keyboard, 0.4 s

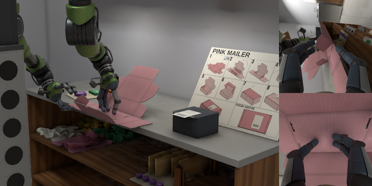R -122 457 1773, 2 100 -2, -65 2 76, 36, tips 0 -28 145, 12 26 145, -12 26 145. L -287 432 1845, 73 17 -66, -12 99 12, 55, tips 0 37 146, 12 -35 147, -12 -35 146. Base. Camera 476, 0 21 98, 100 0 0

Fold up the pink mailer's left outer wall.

R> z2 L> f12 w1 x1
